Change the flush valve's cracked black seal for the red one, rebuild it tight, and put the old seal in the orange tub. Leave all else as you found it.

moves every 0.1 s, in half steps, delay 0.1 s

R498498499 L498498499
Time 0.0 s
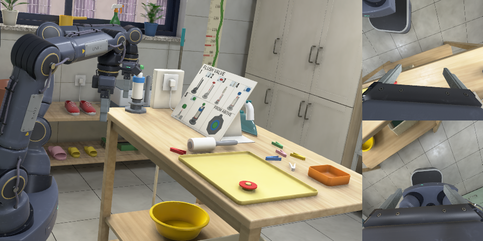C514 R448589606500600500508500400110e413537537 L454591705500600500492500600110e385540670

R498496499 L498494499
R499486497e498486499 L499484497e500486500
R497472496e499472497 L497472496e498472499
R497460496e501462498 L497460496e498462499
R499452497e500460500 L498452499e500460500
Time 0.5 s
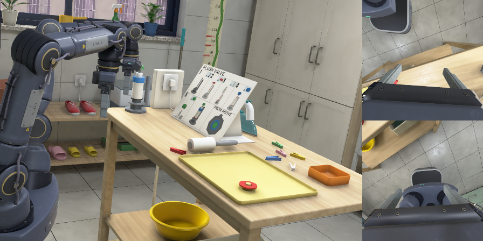C514 R448584606500600500508500400110e413534537 L454587705500600500492500600110e385537670

R498450499e499458502 L498448499e502460501
R496454498e500458500 L496454498e500460500
R496454498e500458500 L496454498e500458500
R499458497e500460500 L499456497e500460500
R499460497e500460500 L499458497e500460500
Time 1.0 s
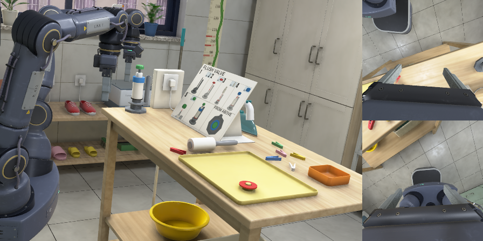C514 R448571606500600500508500400110e413523537 L454574705500600500492500600110e385526670

R499462497e500460500 L498462499e500460500
R498460499e500460500 L499460497e500460500
R496458498e500460500 L497456496e500460500
R497460496e500460500 L496458498e498460499
R497460496e500460500 L498460499e498460499
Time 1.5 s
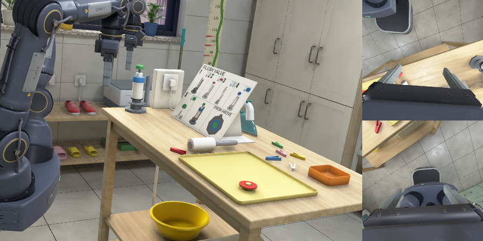C514 R448560606500600500508500400110e413512537 L454563705500600500492500600110e385515670

R498458499e500458500 L499458497e500458500
R498458499e500458500 L497458496e500458500
R499468497e501460498 L496466498e498460499
R497478496e499466497 L498476499e498466499
hold
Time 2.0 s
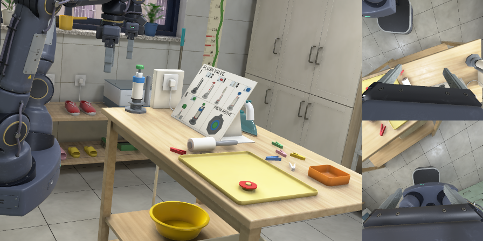C514 R448551606500600500508500400110e413501537 L454553705500600500492500600110e385504670

hold
hold
hold
L497496496
hold
B501506502
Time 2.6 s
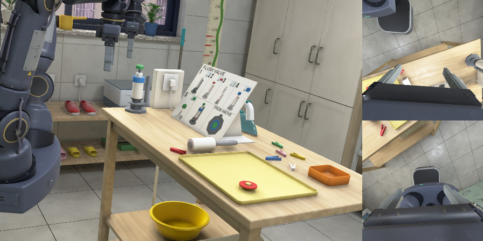C514 R448550606500600500508500400110e413499537 L454553705500600500492500600110e385502670

B504515506
B506524510
B508533513
B510542516
R498498504 B511549519
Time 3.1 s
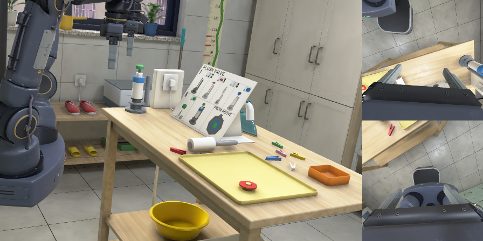C514 R449550620500600500511500401110e416499548 L452552719500600500489500599110e384502680

B512555522
B514559524
B515563525
B514565526
B514566526
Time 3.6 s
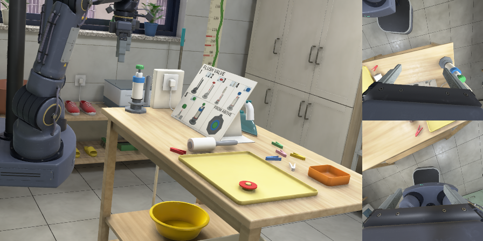C514 R451550660500600500520500402110e423499583 L445553759500600500480500598110e380502712

B514564525
B514563525
B514560524
B513554521
B511547519
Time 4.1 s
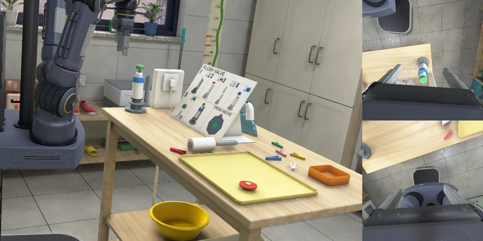C514 R447550702500600499529499404110e427499623 L432553800500600500471500596110e372502748

B509540516
B507531512
B506523509
B503512505
hold
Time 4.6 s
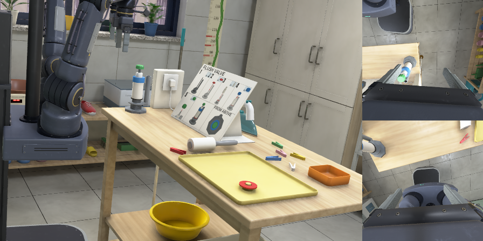C514 R444550724500600500534500406110e428499646 L424553821500600500466500594110e366502768

hold
hold
hold
R502518519505494494484 L512506495500512500460
R504536536512488486500 L522510487500526500460
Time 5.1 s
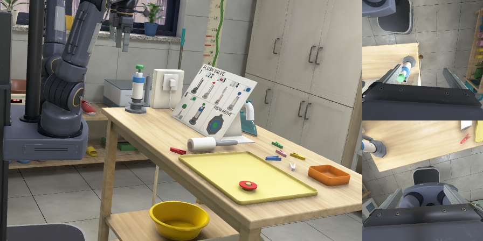C514 R444550724500600500534500406110e428499648 L424553821500600500467500594110e366502769

R506550550516484481500 L529514483500534500460
R506556559519480480500 L530514484500534500500
R505558561522480479500 L532514485501534498460
R504558563522480478500 L533516483501536498466
R504556563520480479500 L530516484500534500500
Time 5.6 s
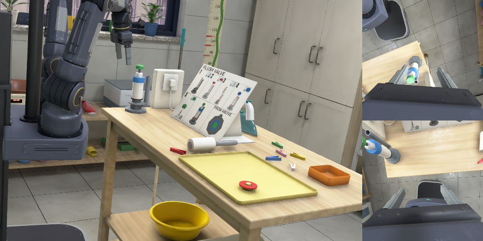C514 R446565740517597518550507414094e428499652 L433557817500600500498500600071e369502771

R506558564520480479500 L530514484500534500500
R506558564521478477500 L532514485500536500500
R504556563522478478500 L531514482500536500500
R504556563522480478500 L530514484501534498500
R504554563522480479500 L532516485501534498500
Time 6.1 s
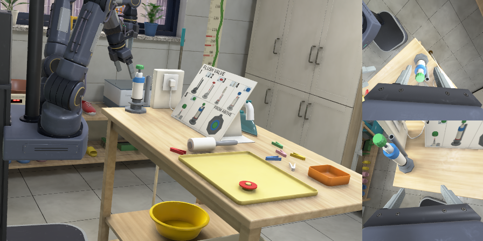C514 R448582758530587539568510427094e428500661 L442562814500600500531500595058e374503773

R503556564520480479500 L532516485500536500500
R504554563520480479500 L530514484500534500500
R502548555519482480500 L527512487501530498500
R500540545517486484500 L522510487501526498500
R500534540514486485500e410524569 L520510488500522500500
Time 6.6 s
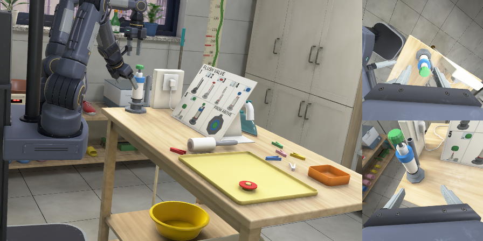C514 R450596775536572559581507442094e421504678 L450566810500600500559500581058e379504776

R501524530511490488500e434522552 L513506491500516500500
R500518518506494492500e475518532 L511504492500512500500
R503514513505494494500e526510515 L510502494500510500500
R501512516507494495500e556510508 L510502494500510500500
R501510516507496495500e558512509 L508502493500508500500
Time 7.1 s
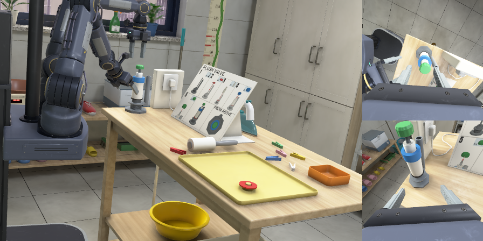C514 R450603782537564567586504449094e411509689 L454568809500600500570500572058e382505777

R499510515505494494500 L505504494501508498500
R498512517505494494500 L505504494501510498500
R500514518507494495500 L508504493500512500500
R501518521508492493500 L513504491500516500500
R500516518508494493500 L513504491500514500500
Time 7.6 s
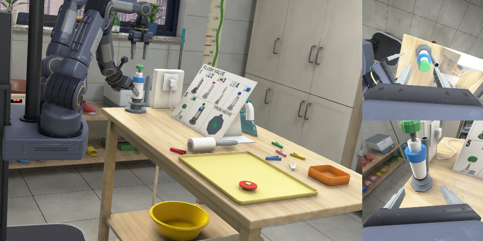C514 R450607787537558573589502454094e424513693 L456570808500600500577500564058e384506778

R499510511504496496500 L507502495500508500500
R497504505504496497500 L502500496502506501500
L502500496
R498500499
hold
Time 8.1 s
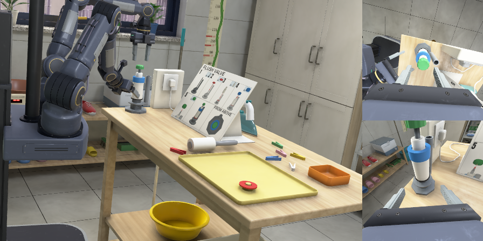C514 R450609790536554576590500457094e430517695 L459571807500600500581500559058e386506778

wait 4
R498498495 L497496496
hold
R499496497
L497498496
R499498497
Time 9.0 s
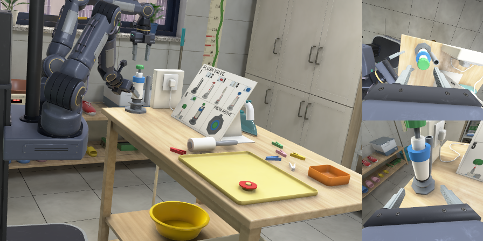C514 R450609790536554576590500457094e430517695 L458570807500600500581500559058e385506778

R502502501 L499502497
R510512516 L500514500
R518526536 L499528502
R525538553 L499532502
R528544561 L498530499
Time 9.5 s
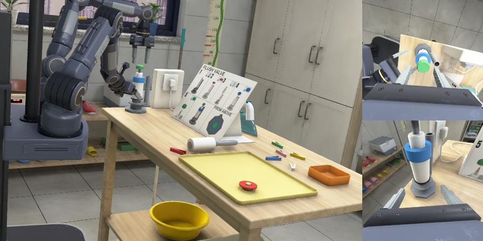C514 R453614796536555576590500457094e431520699 L458575807500600500581500559058e386507779

R528540556 L499522497
R522532545e496546538 L500514496
R516522530e493532528
R508514520e498522517 L499500497
Re503512508
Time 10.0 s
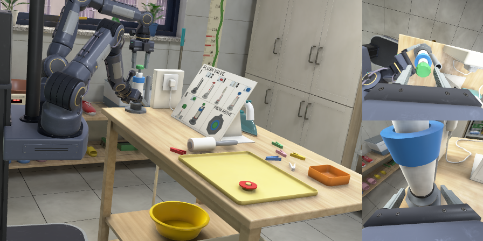C514 R459623809536555576590500457094e433533710 L458580807500600500581500559058e386507779

hold
hold
R499498497500500500474 L499498497498500499468
hold
hold
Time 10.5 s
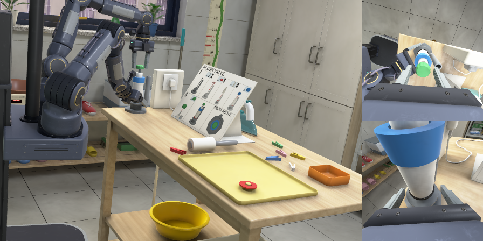C514 R460624809536555576590500457094e433534711 L459580807500600499581500559058e386507779

hold
hold
L496498498
hold
hold
L498498499502494501500
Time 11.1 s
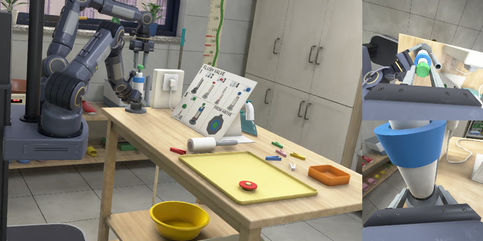C514 R460624809536555576590500457080e433534711 L458580807500600499581500559037e386507779

L498498499502458501500
R499498497500502500500 L499498497502416501500
L497498496500400500500
L497498496500398500500
L499498497500398500500
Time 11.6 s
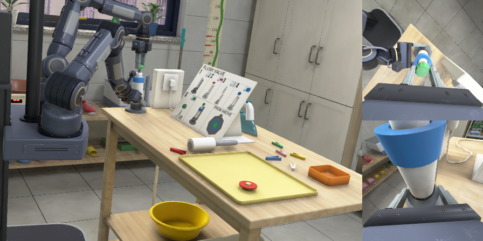C514 R459623809536555576590500457080e433534711 L458580807500600500533500594037e387507778

L499498497500400500500
L499498497500396500500
L499498497500398500500
L497498496500396500500
L497498496500396500500
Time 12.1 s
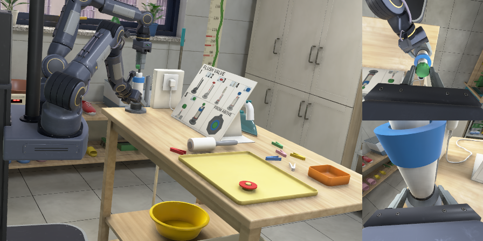C514 R459624809536555576590500457080e433534711 L459580807500600500440500580037e388506776

L499498497500400500500
L499498497499398502500
L499498497499400502500
L497498496500398500500
L497496496500398500500
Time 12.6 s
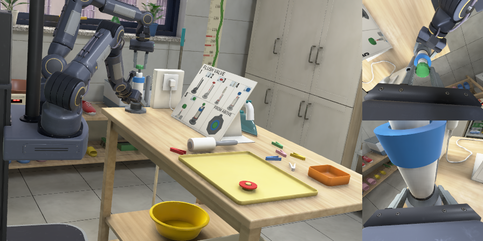C514 R459624809536555575590501457080e432534711 L459580807500600500400500497037e389505773

L499496497500398500500
L499498497499396502500
L499496497499398502500
L497496496500398500500
L497496496500400500500
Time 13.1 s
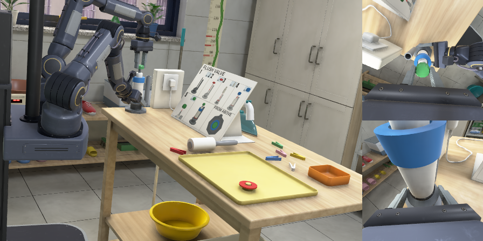C514 R459624809536555575590501457080e432534711 L458580807501600500446500416037e391504771

L499496497499398502500
L499498497499404502510
L499496497500438500500
hold
hold
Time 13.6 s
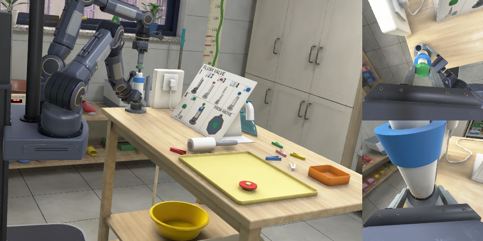C514 R460624809536555575590500457080e432534711 L458580807501600500518500402042e392503768

L497498496
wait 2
L499498497
hold
L499498497500506500500
L499498497500546500500
L499498497500588500500
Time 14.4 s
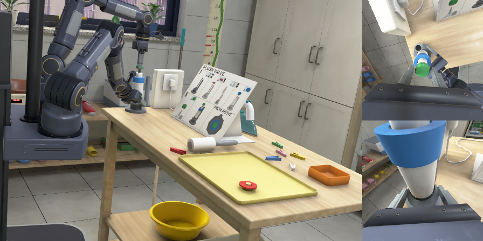C514 R460624809536555575590500456080e432534711 L458579807500600500516500401047e392503768

L498498499500606500500
L499498497500608500500
L499498497501610498500
L499498497501610498500
L497498496502606501500
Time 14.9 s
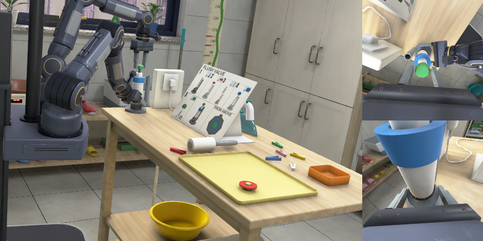C514 R459624809536555575590501456080e432534711 L459579807500600500429500430047e390504771

L497498496502606501500
L499498497500608500500
L498498499500608500500
L499498497500608500500
L499498497500608500500
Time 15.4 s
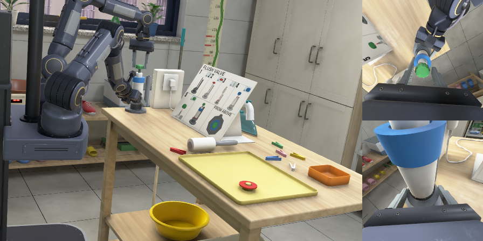C514 R459624809536555575590501456080e432534711 L458579807500600500403500524047e389505774

L498498499500608500500
L499498497500610500500
L499498497500608500500
L499498497500608500500
L499498497500610500500
